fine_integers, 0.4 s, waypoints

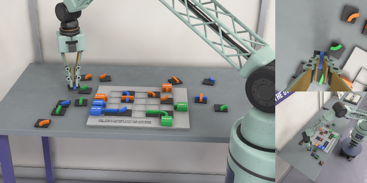R 792 -585 78, 1 -1 -100, -93 -36 0, 11. Base. Camera 355 1166 926, 7 -89 -45, -100 -8 0
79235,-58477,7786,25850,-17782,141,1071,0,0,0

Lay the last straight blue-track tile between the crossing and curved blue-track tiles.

64616,-52343,8778,23951,-20366,-42,0,9,-3,-1
